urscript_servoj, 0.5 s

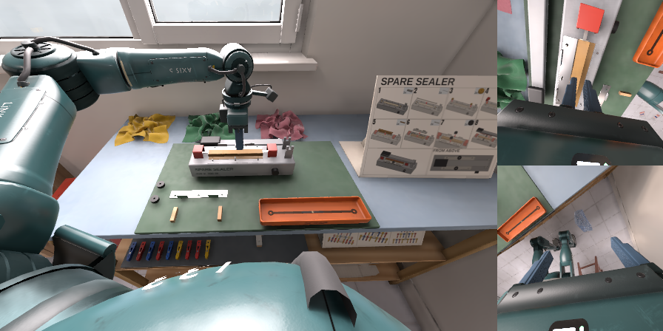R joints 143 70 -107 109 -61 115 -137, 337 -341 305, 0 1 -100, 0 -100 -1, 110. L joints 102 39 -99 95 -81 88 -16, 489 176 120, 1 0 -100, -94 -33 -1, 14. Torso joints 247. Base. Head 18 45. Camera 107 25 437, 67 22 -71, 31 -95 0
servoj([2.4955, 1.2192, -1.8655, 1.9088, -1.0591, 2.0007, -2.3838]) # right
rq_move(0) # right
servoj([1.7889, 0.6824, -1.7255, 1.6531, -1.4120, 1.5362, -0.2739]) # left
rq_move(222) # left
set_torso([0.247])
set_base([0.000, 0.000, 0.0000])
set_head([0.3127, 0.7841])

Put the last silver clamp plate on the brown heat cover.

servoj([2.4939, 1.2204, -1.8666, 1.9112, -1.0612, 1.9984, -2.3837]) # right
servoj([1.7803, 0.9564, -1.7806, 2.1238, -1.4904, 1.4716, -0.0873]) # left
set_torso([0.248])
set_head([0.3116, 0.7831])
